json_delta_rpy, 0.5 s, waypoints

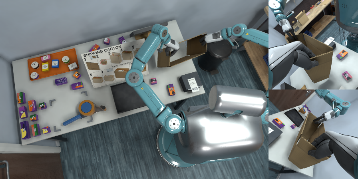R 559 -60 1082, 25 14 -96, 1 99 15, 0, tips 17 39 124, 24 52 125, 4 51 125. L 503 171 1088, -12 14 -98, 1 99 14, 0, tips 16 -39 124, 22 -50 125, 5 -53 125. Base. Camera -47 440 2226, 30 -2 -96, -11 -99 -1

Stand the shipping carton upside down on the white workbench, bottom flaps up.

{"right": {"position": {"x": -13.2, "y": 22.3, "z": 6.6}, "rotation": {"roll": -6.2, "pitch": 19.4, "yaw": -3.5}, "thumb": {"thumb_x": 2.0, "thumb_y": 24.0, "thumb_z": -11.0}, "index": {"index_x": -3.6, "index_y": -14.1, "index_z": -6.6}, "middle": {"middle_x": 0.0, "middle_y": -9.0, "middle_z": -4.0}}, "left": {"position": {"x": -1.1, "y": 25.8, "z": 1.1}, "rotation": {"roll": -5.8, "pitch": 19.2, "yaw": -3.6}, "thumb": {"thumb_x": 5.6, "thumb_y": -25.0, "thumb_z": -11.0}, "index": {"index_x": -3.1, "index_y": 17.3, "index_z": -8.3}, "middle": {"middle_x": 0.2, "middle_y": 8.8, "middle_z": -4.7}}, "base": {"forward": 0.0, "left": -0.2, "turn_left": 0.0}}
